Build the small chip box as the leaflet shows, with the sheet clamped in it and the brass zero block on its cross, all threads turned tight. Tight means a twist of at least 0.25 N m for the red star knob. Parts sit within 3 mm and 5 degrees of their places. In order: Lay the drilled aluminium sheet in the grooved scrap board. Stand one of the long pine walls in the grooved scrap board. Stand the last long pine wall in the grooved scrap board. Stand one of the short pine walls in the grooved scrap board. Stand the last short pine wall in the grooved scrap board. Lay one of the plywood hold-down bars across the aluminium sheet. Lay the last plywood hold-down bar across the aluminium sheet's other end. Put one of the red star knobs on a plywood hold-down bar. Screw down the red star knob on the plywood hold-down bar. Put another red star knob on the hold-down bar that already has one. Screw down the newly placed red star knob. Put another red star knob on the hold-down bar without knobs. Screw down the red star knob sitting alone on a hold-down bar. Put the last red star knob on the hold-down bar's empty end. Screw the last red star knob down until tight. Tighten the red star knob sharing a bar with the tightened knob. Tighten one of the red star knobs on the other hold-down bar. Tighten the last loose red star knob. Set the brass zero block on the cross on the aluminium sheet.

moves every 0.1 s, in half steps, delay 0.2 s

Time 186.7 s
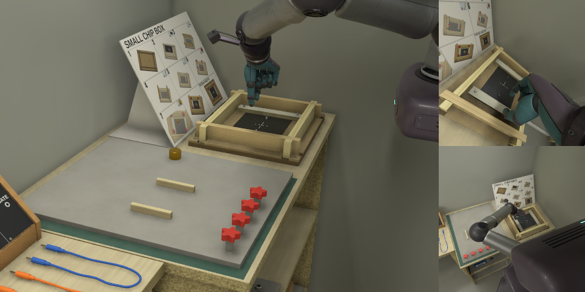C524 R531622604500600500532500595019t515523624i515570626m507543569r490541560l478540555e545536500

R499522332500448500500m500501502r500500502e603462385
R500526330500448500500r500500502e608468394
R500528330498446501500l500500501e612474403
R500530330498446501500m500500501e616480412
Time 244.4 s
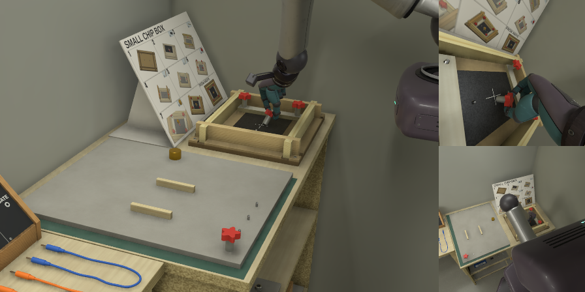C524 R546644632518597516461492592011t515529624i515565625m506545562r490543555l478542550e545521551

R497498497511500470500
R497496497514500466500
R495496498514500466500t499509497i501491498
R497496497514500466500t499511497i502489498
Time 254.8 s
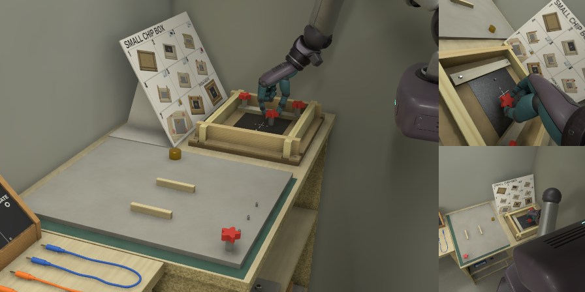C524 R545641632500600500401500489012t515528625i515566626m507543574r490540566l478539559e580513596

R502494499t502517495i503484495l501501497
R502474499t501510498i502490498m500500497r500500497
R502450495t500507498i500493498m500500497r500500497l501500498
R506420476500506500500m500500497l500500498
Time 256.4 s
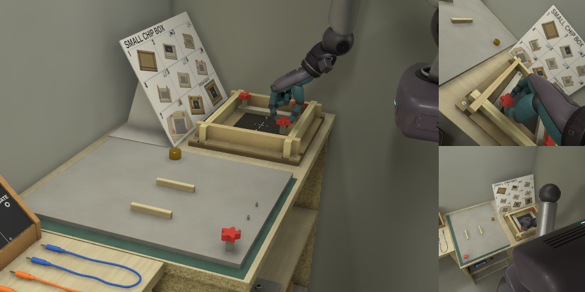C524 R550635602500600500401500515011t515529624i515565625m507545563r490542556l478542551e580498582

Rr500501500
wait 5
R503502501498500501500
R503504501494502502500
R503506501
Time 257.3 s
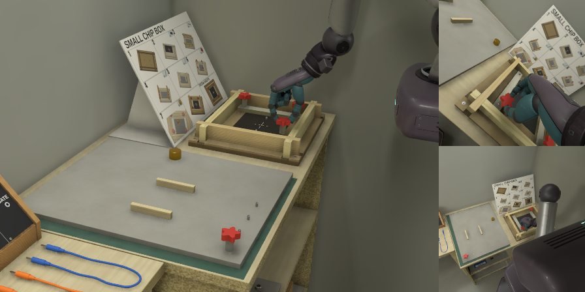C524 R550635602500600500401500515011t515529624i515565625m507545563r490543556l478542551e580498582

R503508501
R500508500
R500508500
R502506499
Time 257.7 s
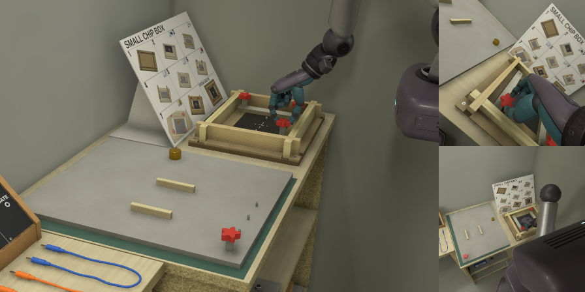C524 R550636603499600497401500516011t515529624i515565625m507545563r490543556l478542551e581499584

hold
hold
Rt500507498
R502498499
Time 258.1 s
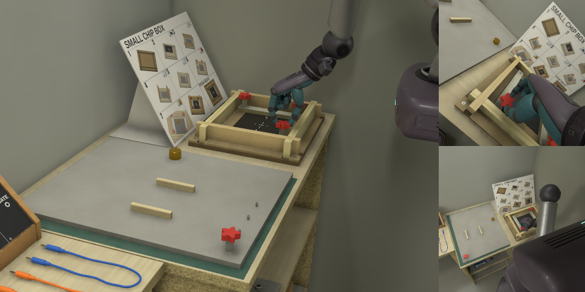C524 R550638603499600497401500516011t515529624i515565625m507545563r490543556l478542551e580500585

hold
Rt500508498i502491498
Rt500507498i502492498
Ri501492498
R502500499500504500500
R504502499500514500500
R504504499500530500500
R505504496501552502500
R505502496501576502500t501508499
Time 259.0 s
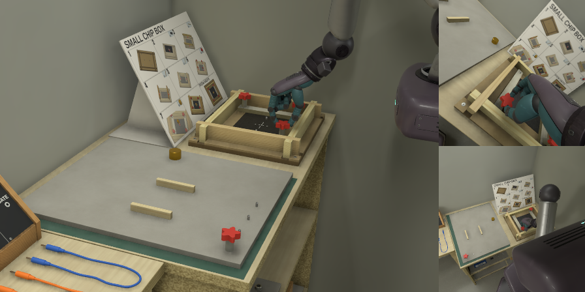C524 R550638603499600497402499520011t515529624i515565625m507545563r490543556l478542551e580501584

R507502495500594500500t502510498i502490498
R508502493500608500500t503513497i502488497
R508502493502614499500t503516496i502486496
R507502491502616499500t504518495i502484495
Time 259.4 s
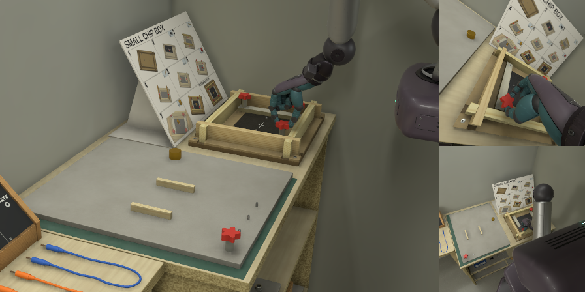C524 R550638602497600498418499558011t513528624i516564625m507545563r490543556l478542551e574500578

R507500491502600499500t504519494i502483494
R503496492500566500500
R502492495t504518495
R503490497t504517495
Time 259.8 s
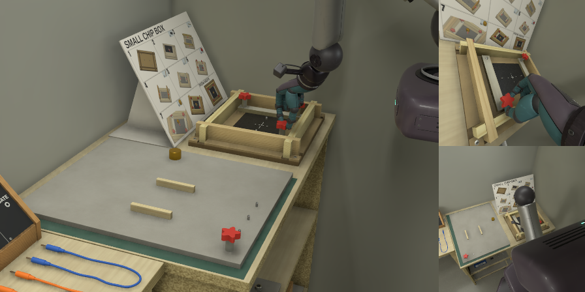C524 R551638602497600500465499594010t514530624i515565625m507545563r490543556l478542551e561501559

hold
R501490497
hold
hold
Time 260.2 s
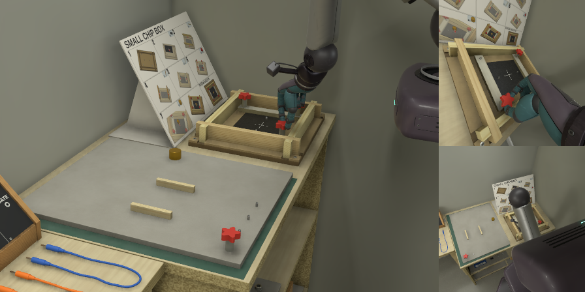C524 R551638601497600500474499597010t515530624i515565625m507545563r490543556l478542551e558502553

R502496499
R502500499t501512497i502486496
Rt501504499i501495499
Rt500499500i500501500
Rt500497500i500503500
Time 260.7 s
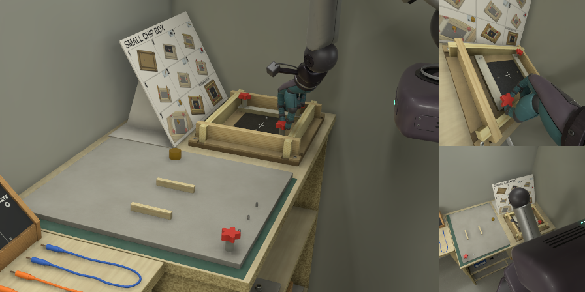C524 R551638601497600500474499597010t515530624i515566625m507545563r490543556l478542551e558502553

hold
hold
R501500497t500493500i500505500m500500501r500499501l500500501
R503498492t500491500i500510500m500499505r500498503l500498504
R505498485t500491500i500509500m500499506l500499503
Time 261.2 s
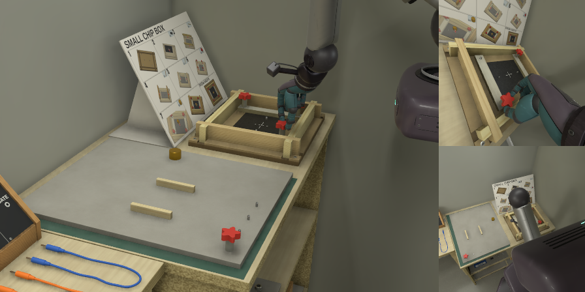C524 R551638601497600500474499596015t515527624i515569625m507545563r490543556l478542551e558502553

R505496481493500494500i500503500m500500506r500498506l501498505
R507496480487500490500m499500506r500499505l500500503
R517496482487496490500m499500505l500500503
R529498482491490495500m500500504r500500502l500500502
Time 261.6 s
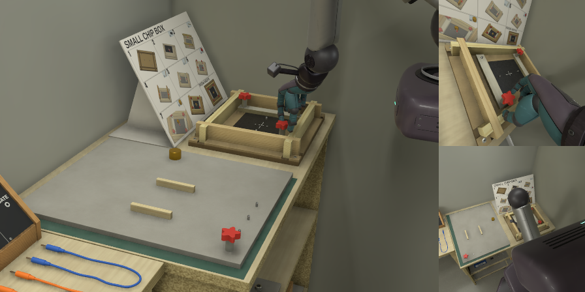C524 R552638599498600499474500596028t515518624i515578625m507544568r490541560l478540554e558501551

R536500477497484497500i501494500m500500502r500500502
R534500473497482499500i501491500r500500502l501500501
R524500469499482498500i501490499r500500502l501500501
R510500470500482500500i502488499
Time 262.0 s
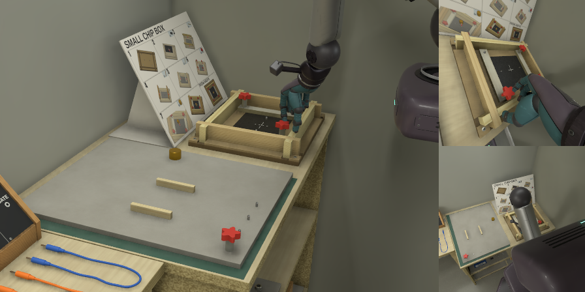C524 R555637597502600494470506595031t515517624i514583626m506544574r490540564l478540558e561499553

R493502473500480500500i502490499
R483500479500480500500i501492500l500499501
R475500486498480501500i501495500
R469500493498482501500i501499500
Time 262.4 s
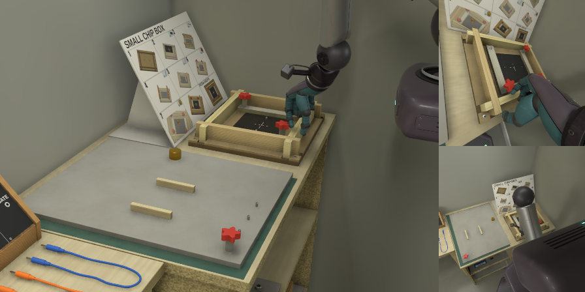C524 R557637592503600494461506592027t515517624i515574625m506544574r490540566l479540559e562498555

R467500503500482500500i501502500
R467500509500482500500i500505501
R474500517500482500500i500507501
R484500524500482500500i499508501
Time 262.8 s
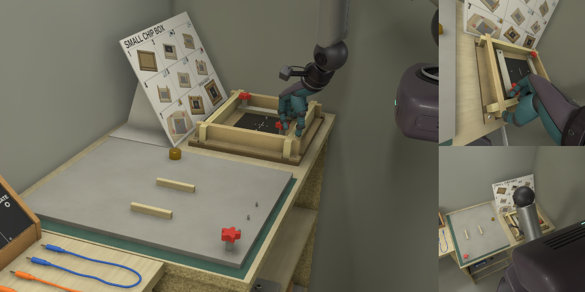C524 R553637590504600494451507587024t515517624i516568624m506544574r490540566l478539560e562498555

R497500529500482500500i499509501
R509500533500482500500i498509501
R521498535499482503500i498508501
R533500534500484500500i498507500
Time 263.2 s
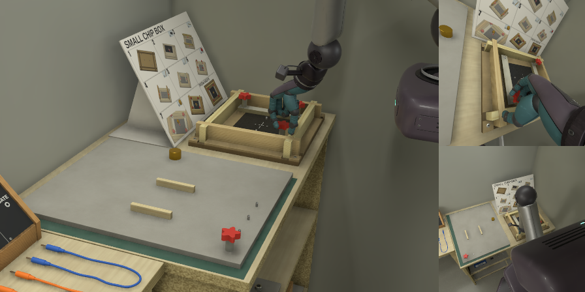C524 R549637593505600495442507581026t515517624i516572625m506544574r490540566l478539560e564498559

R543500526500484500500i498503500
R549500515500484500500
R550500506500484500500i498497500
R548500496498484501500i499494499
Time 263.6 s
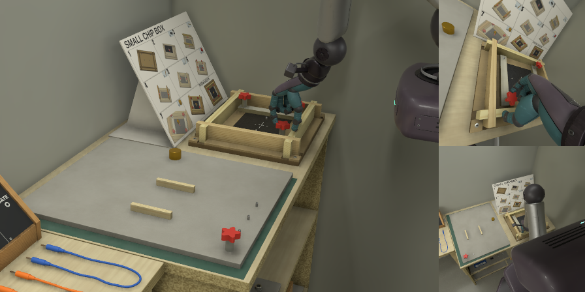C524 R552637598505600496434506575031t515517624i515583626m506544574r490540566l478539560e569497568

R540502488497482499500i499492499
R531500481497482499500i500491499
R516500474500482500500i501490500e502500506
R503500471500482500500i502490500e495502498
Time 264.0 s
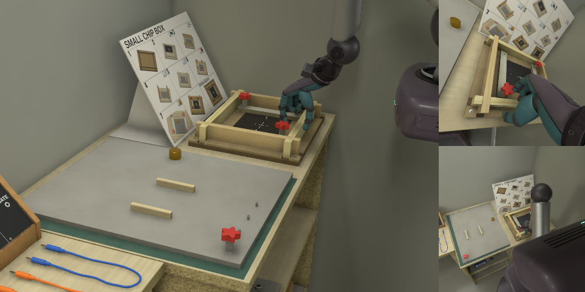C524 R558637599505600496427506569031t515517624i513583625m506544574r490540566l478539560e574497574

R488502470500482500500i502491500
R481502473500482500500
R483502479
R491500489500492500500i501502500
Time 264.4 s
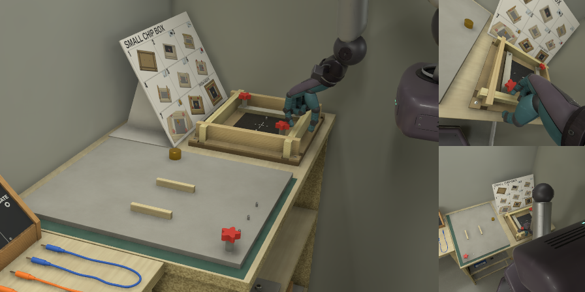C524 R560637596505600497421506561026t515517624i514573625m506543574r490540566l478539560e574497575

Ri501504500
R499500498i501506501
Ri500507501
Ri500508501
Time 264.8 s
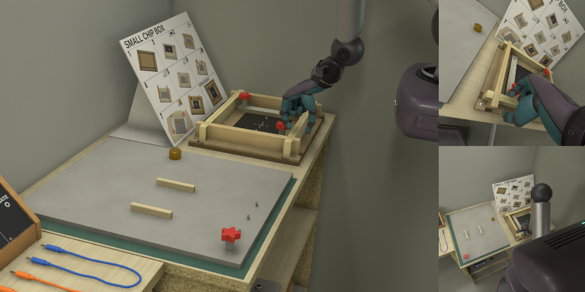C524 R557637593505600497418506557024t515517624i516569624m506544574r490540566l478539560e574497574

R495500498500496500500i499509501
R486500497500492500500i499509501
R476500499500486500500i499510501
R472500505500484500500
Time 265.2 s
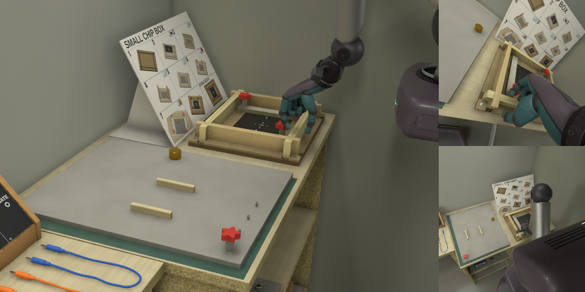C524 R557637593505600497417506556025t515517624i516572625m506544574r490540566l478539560e574497574

R474500515498482501500i499509500
R481500523498482501500
R491500532500482500500
R503500535500482500500i499501500
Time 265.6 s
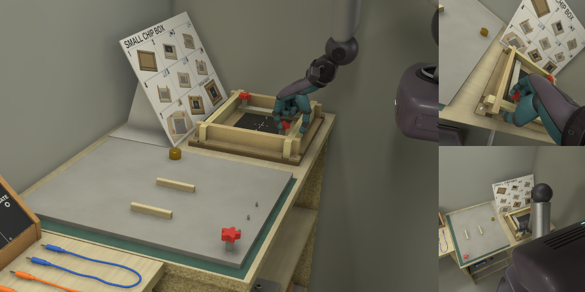C524 R553637593506600497413506549028t515517624i516578626m506544574r490540566l478539560e574497574

R513500538500484500500i499499500
R526500537500484500500i499497500
R534500531500484500500i500495499
R540498525500482500500i500495499
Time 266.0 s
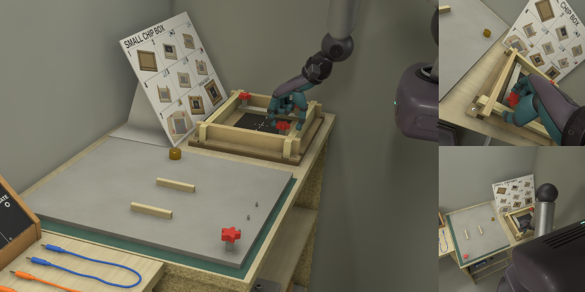C524 R552638598506600498408506540031t515517624i515583626m506544574r490540566l478539560e579497580

R543498517500482500500i500493499
R542498507500482500500i500491500
R534500493500482500500i501490500
R523500482499482498500i501490500
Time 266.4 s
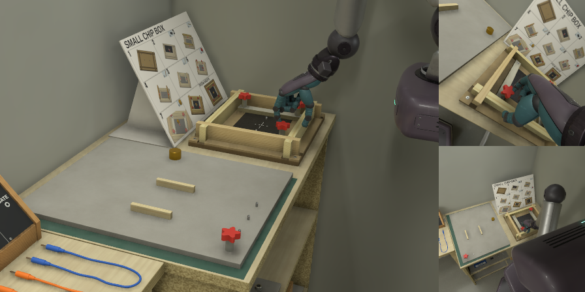C524 R557637603506600498405506530031t515517624i514583625m506544574r490540566l478539560e586497586

R510500477500482500500
R499500470500482500500i501496500
R491500467500482500500
R482500466500482500500i501500500
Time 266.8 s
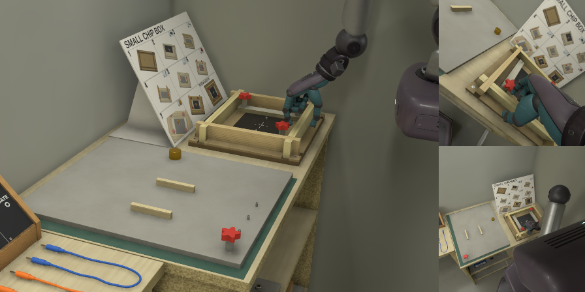C524 R561637602507600499402507521027t515517624i514574625m506544574r490540566l478539560e589497588

R475500471500482500500i501503500
R472500479500482500500i501504501
R470500490500482500500i501506501
R472500500500482500500i500507501
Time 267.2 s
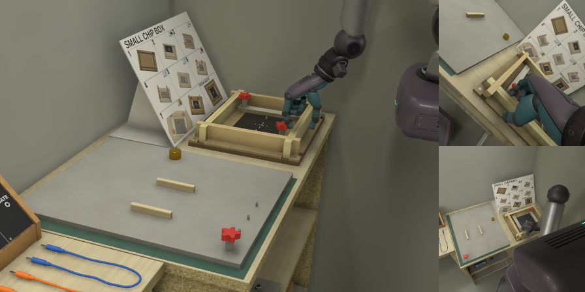C524 R559638597507600500401507512025t515517624i515570625m506544574r490540566l478539560e588497587

R476500514500482500500i500507501
R481500527500482500500i499507500
R489498537500482500500i499505500
R498498542500482500500i498504500
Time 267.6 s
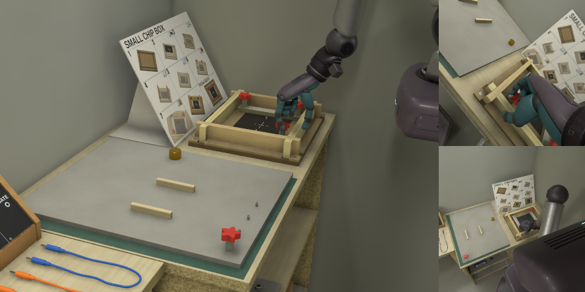C524 R555638596507600500400507501027t515517624i516575626m506544574r490540566l478539560e588498588

R509498544500482500500
R520500544500484500500
R528500538500484500500i498498500
R533500530500484500500i498495500
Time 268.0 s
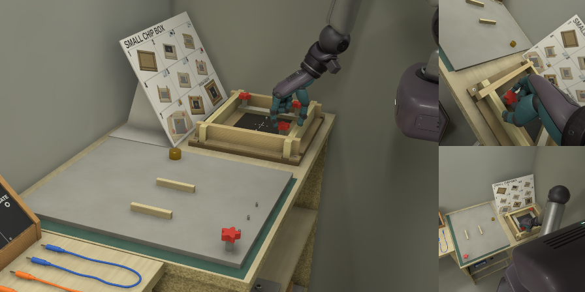C524 R553638602507600501401507490030t515517624i516581626m506544574r490540566l478539560e589499590

R535500518500484500500i499493499
R532500504500482500500i500491499
R527500491500482500500i501491499
R519500477500482500500i502492500
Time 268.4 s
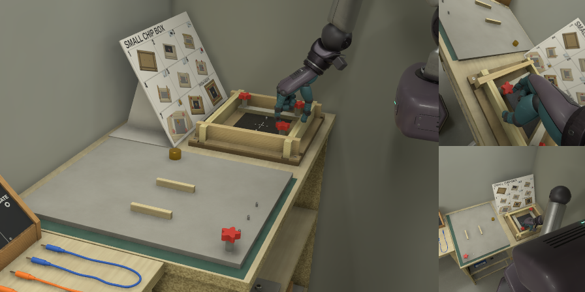C524 R557638607506600501402506481031t515517624i513583626m506544574r490540566l478539560e590500592

R511500468500482500500i502493500
R504500462499482498500i502495500
R495500461499482498500
R488500464500480500500
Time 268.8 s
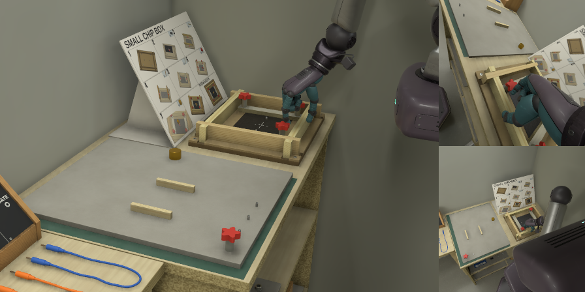C524 R560638606506600502404506472027t515517624i514574625m506543574r490540566l478539560e591500592

R480500471500480500500i501504501
R475500480500480500500i500506501
R471500492500482500500i500508501
R468500506500482500500i499509501
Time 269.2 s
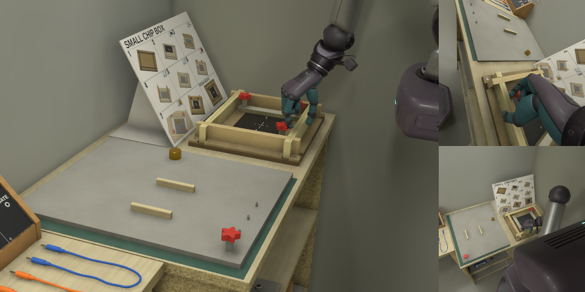C524 R559638600506600503408506462024t515517624i516569624m506544574r490540566l478539560e589500591

R471500520500482500500i499509501
R474500532500482500500i498508500
R483498533500486500500i498506500
Ri498503500
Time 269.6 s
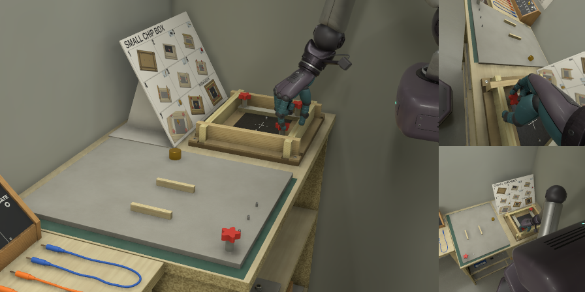C524 R554638600506600503412506452027t515517624i516575626m506544574r490540566l478539560e585501589

hold
Ri499498500
Ri499496500
Ri499495500
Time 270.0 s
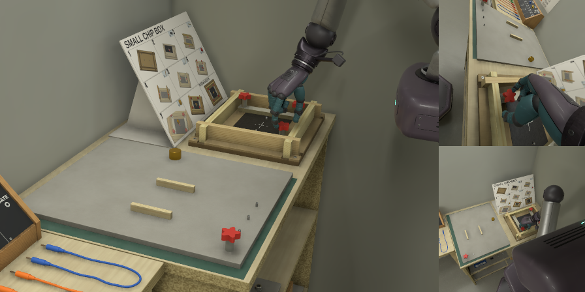C524 R552638604506600503416506447031t515517624i515582626m506544574r490540566l478539560e583503590

Ri499494499
R501500502i500494499
Ri500493499
hold
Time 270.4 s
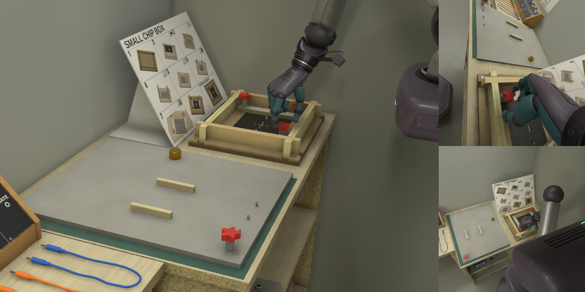C524 R552638604506600503416506447030t515517624i514581626m506544574r490540566l478539560e583503590

Ri500493500
Ri500492500
R501498502
R497498499i501491499
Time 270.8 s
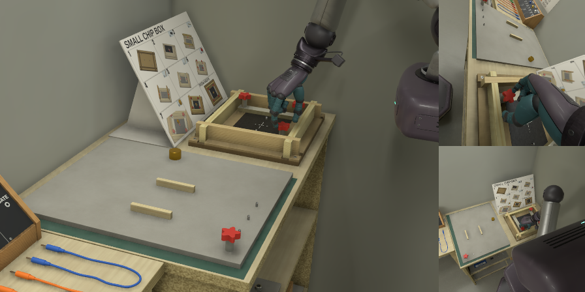C524 R552638604506600503416506447030t515517624i514579625m506544574r490540566l478539560e583503590

R493492494t500504500i501497499e505492496
R493472488i501499500
R489458468501502502500i500501500
R479458427501506502500t500503500
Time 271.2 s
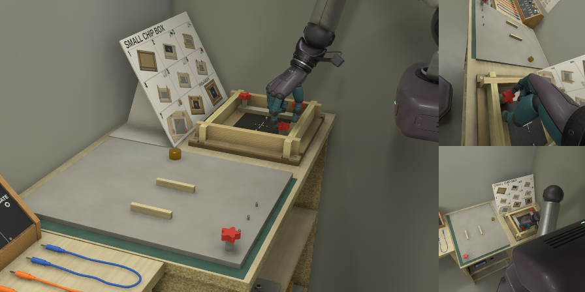C524 R551638604506600503416507447028t515518624i515577625m506544574r490540566l478539560e583503590

R464470385501508502500t500503500i500495500
R454484355499510503500t500501500i500498500
R450492339499510503500t500501500i500495500
R451496330499510503500t500503500i500496500
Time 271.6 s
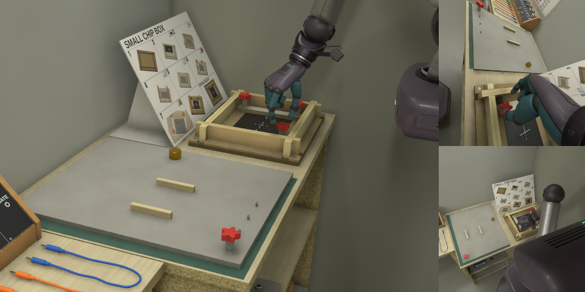C524 R548632595505600504414506449023t515522624i515577625m506544574r490540566l478539560e584497583

R452498327499510503500t501511498i501488498m500500498r500500498l501500498
R454498327496512501500t500501500i500498500m500500501r500500501l501500500
R455500329496512501500t500497500m500500501r500500501
R453500329498512501500t499494501r500500501l500500501
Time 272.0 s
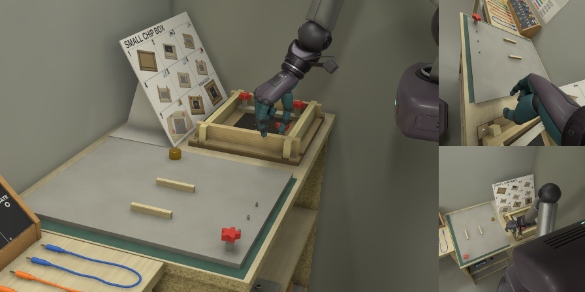C524 R539631568504600503411504454016t515526624i515570625m506544573r490540566l479539559e581493576

R451500330499512503500
R451498330500512504500
R452498332500514504500
R451498330500514504500
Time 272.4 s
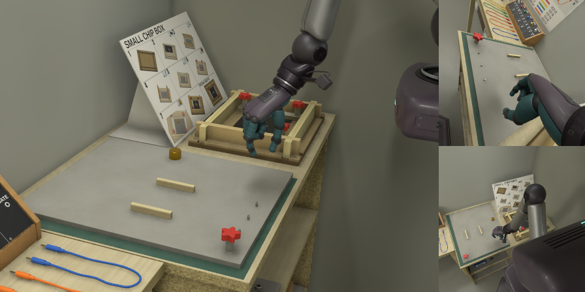C524 R531631540503600501409504459019t515523624i515571625m506544574r490540566l479539560e570492559

R450498328497512503500
R450498328497512503500
R452498334497512503500
R455504341500510504500
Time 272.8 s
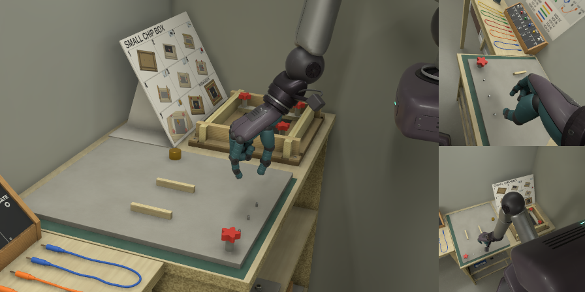C524 R522631513502600501406502466019t515523624i515571625m506544574r490540566l479539560e564493532

R465514365500510504500
R477528406
R487534447
R495526478
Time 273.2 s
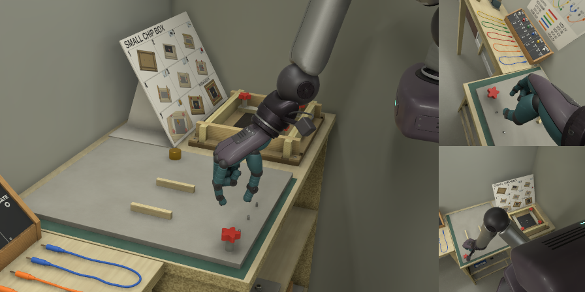C524 R514632487500600501404501472019t515523624i515571625m506544574r490540566l479539560e566497507

hold
hold
hold
hold
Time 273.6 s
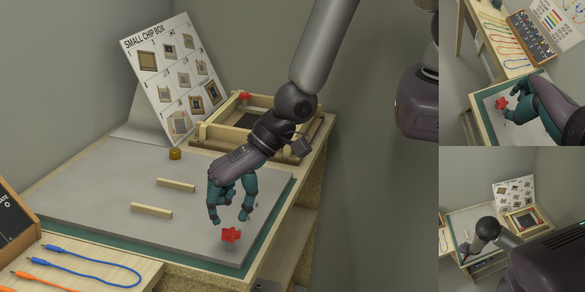C524 R512637480500600500404500473019t515523624i515571625m506544574r490540566l479539560e565502500

hold
hold
R504498505
hold
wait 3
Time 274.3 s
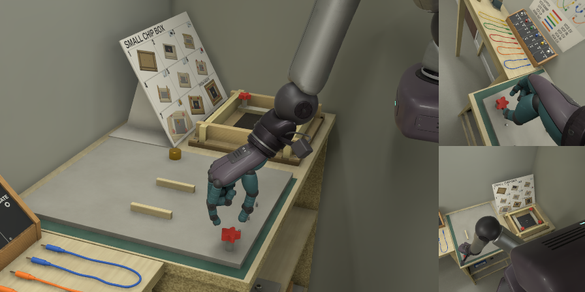C524 R512637480499600500404500473019t515523624i515571625m506544574r490540566l479539560e565502500

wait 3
R503512501
R503526501
R503536501499502498500
R504536500t500505500i500495500
R504524500
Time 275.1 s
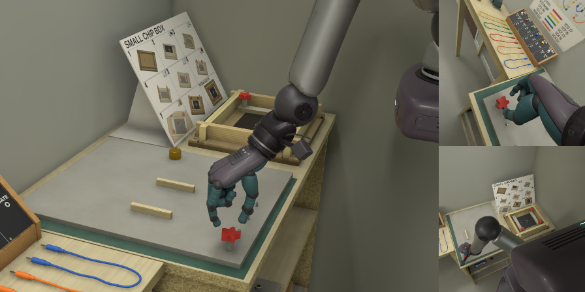C524 R513639480499600500404500473019t515523624i515571625m506544574r490540566l479539560e564503500

Rt500505500i500495500
R503502501t500504500i500495500
Rt501500500i500499500
Rt501505499i501493498m500500499r500500499l500500499
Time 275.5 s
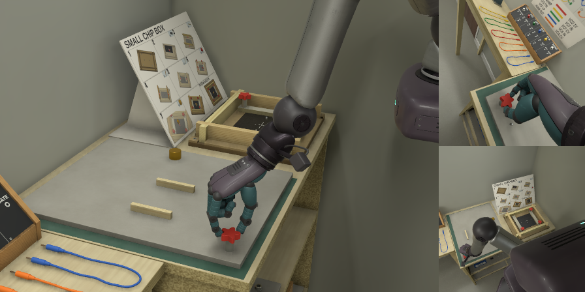C524 R513643480500600500403500474013t515527624i515567626m506544574r490540566l479539560e561507499

Rt501508498i501491497m500500497r500500497l501500497
Rt501509498
R503496501t501510498i501492498m500500497r500500497
R503476501m500500497r500500497l501500497
